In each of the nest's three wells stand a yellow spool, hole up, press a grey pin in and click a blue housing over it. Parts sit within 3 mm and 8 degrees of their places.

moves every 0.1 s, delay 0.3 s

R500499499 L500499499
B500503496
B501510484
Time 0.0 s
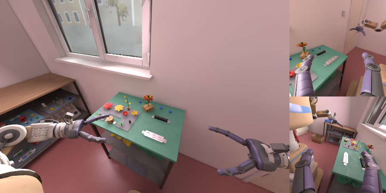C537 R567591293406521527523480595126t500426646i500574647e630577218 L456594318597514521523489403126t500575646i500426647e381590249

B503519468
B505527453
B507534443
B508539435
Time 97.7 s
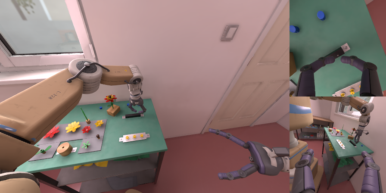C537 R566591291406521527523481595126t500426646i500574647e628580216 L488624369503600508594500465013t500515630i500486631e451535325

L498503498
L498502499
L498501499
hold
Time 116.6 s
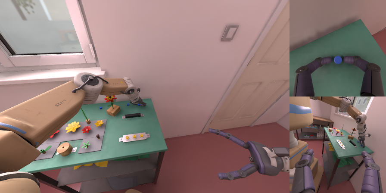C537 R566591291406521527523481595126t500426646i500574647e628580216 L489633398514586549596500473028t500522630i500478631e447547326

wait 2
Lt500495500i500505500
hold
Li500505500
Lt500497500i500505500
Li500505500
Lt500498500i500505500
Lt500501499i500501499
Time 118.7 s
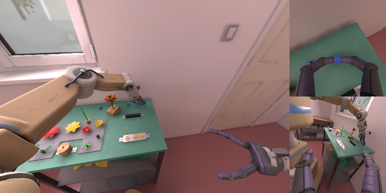C537 R566591291406521527523481595126t500426646i500574647e628580216 L489624394514586549596500472015t500517630i500485630e443542326

L502495445499508500500
L503497445499507500500
L503497445499507500500t500498499i500504498
L503497445499507500500
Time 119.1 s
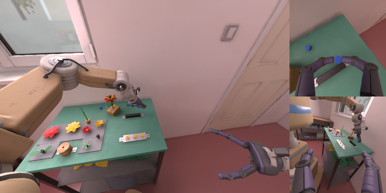C537 R566591291406521527523481595126t500426646i500574647e628580216 L490617375519586547593500463015t500517630i500486630e432533326

L503497444499507500500
L503498446499508500500
L503499447499508500500e517494500
L503503453499507501500e523495500
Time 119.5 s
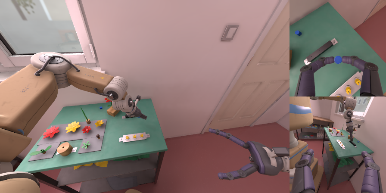C537 R566591291406521527523481595126t500426646i500574647e628580216 L492616351524586545588500453015t500517630i500486630e428530325

L503508461499505501500
L503515476499503500500
L502518489
L501516497500500500500
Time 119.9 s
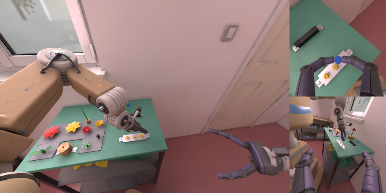C537 R566591291406521527523481595126t500426646i500574647e628580216 L494617331528586542583500444015t500517630i500486630e434528325

L500510499
L500504499
hold
hold
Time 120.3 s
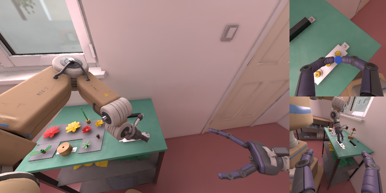C537 R566591291406521527523481595126t500426646i500574647e628580216 L495624326529587541582500443015t500517630i500486630e440533326

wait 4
L501499503
L503500507
L504501507
L503503506
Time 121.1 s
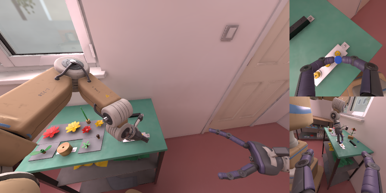C537 R566591291406521527523481595126t500426646i500574647e628580216 L495625326529587541582500443015t500517630i500486630e440534326

L501503503
L499502501
L499501499
hold
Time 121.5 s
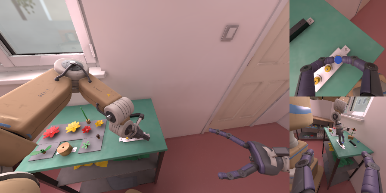C537 R566591291406521527523481595126t500426646i500574647e628580216 L497626329529587541582500443015t500517630i500486630e439535326

hold
hold
hold
L499500499
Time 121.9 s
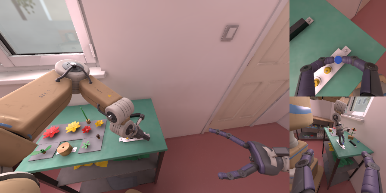C537 R566591291406521527523481595126t500426646i500574647e628580216 L497627330529587541582500443015t500517630i500486630e439536327

hold
L499500499
L499499500
L500499500
L500500500
L498500500
